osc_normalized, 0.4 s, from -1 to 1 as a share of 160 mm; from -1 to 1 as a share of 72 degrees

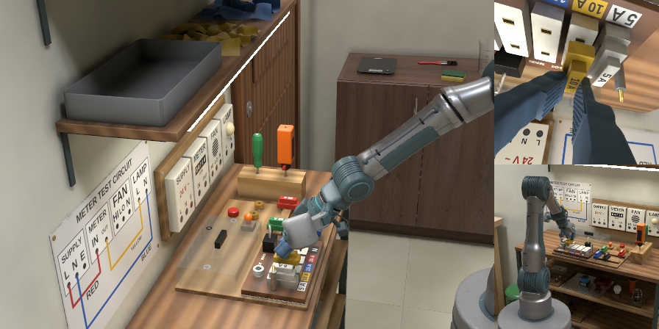R 587 -65 102, 60 -14 -79, 33 94 9, 13. Base. Camera 740 1211 984, -5 -89 -45, -100 8 -4

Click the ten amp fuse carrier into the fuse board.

[0.010, -0.008, -0.021, 0.020, -0.002, 0.007, 0.99, 0.000, 0.000, 0.000]
